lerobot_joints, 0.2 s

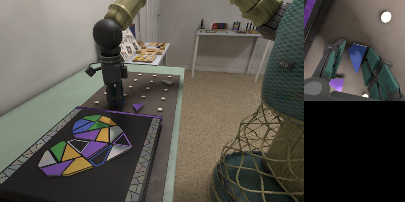R joints 124 14 36 93 -49 -52 50, 794 -58 811, 0 0 -100, -5 -100 0, 45. Torso joints 510. Camera 743 477 1110, -13 -86 -50, -99 15 0
{"j1.pos": 124.1, "j2.pos": 14.3, "j3.pos": 36.1, "j4.pos": 92.8, "j5.pos": -49.1, "j6.pos": -52.2, "j7.pos": 50.4, "grip.pos": 40, "t1.pos": 510.4}

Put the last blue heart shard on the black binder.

{"j1.pos": 124.1, "j2.pos": 14.3, "j3.pos": 36.1, "j4.pos": 92.8, "j5.pos": -49.1, "j6.pos": -52.2, "j7.pos": 50.4, "grip.pos": 24, "t1.pos": 510.4}
